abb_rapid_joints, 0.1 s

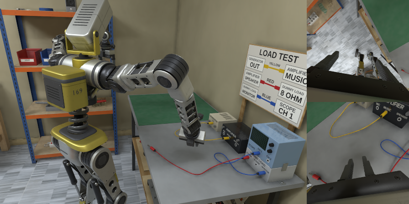R joints 37 116 -93 118 21 8 55, 265 -477 85, 59 16 -79, 26 -96 1, 28. L joints 116 58 -96 110 108 -100 53, 394 248 322, 0 0 -100, 0 -100 0, 110. Torso joints 466. Base. Camera -534 -800 630, 76 54 -37, 59 -81 3
T_ROB_R: MoveAbsJ [37.0,116.2,-93.5,117.8,20.7,8.0,55.0], vmax, fine, tool0;
T_ROB_R: g_MoveTo 27.6;
T_ROB_L: MoveAbsJ [115.8,57.6,-96.0,110.0,108.5,-100.1,53.4], vmax, fine, tool0;
T_ROB_L: g_MoveTo 110.0;
Set_torso [465.7];
Set_base [0.0,0.0,0.0];

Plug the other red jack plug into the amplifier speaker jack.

T_ROB_R: MoveAbsJ [32.1,116.9,-92.1,120.8,14.7,14.1,50.3], vmax, fine, tool0;
T_ROB_L: MoveAbsJ [115.8,57.6,-96.0,110.0,108.5,-100.0,53.4], vmax, fine, tool0;
